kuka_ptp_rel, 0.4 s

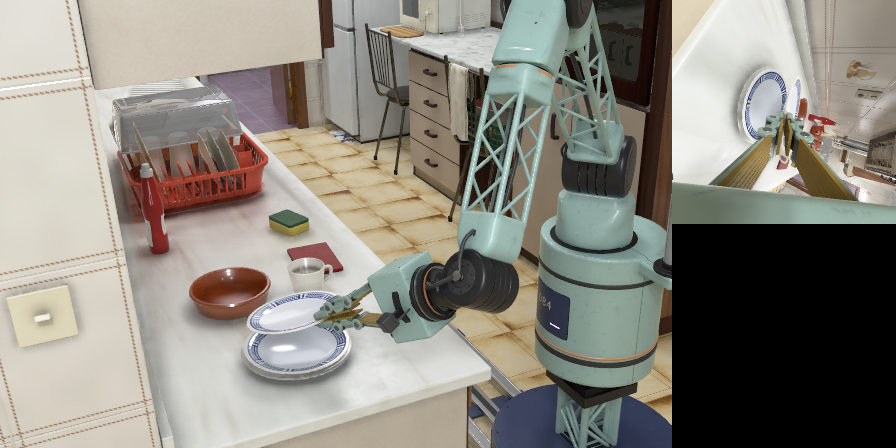R joints -39 42 106 -67 71 -123, 770 218 110, 44 -77 -46, 23 -40 89, 2. Torso joints 16. Camera 1141 1347 814, -30 -86 -41, -93 35 -6

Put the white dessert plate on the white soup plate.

PTP_REL {A1 -0.13, A2 1.22, A3 0.11, A4 -0.35, A5 -0.42, A6 1.34}
GRIP(0.0)
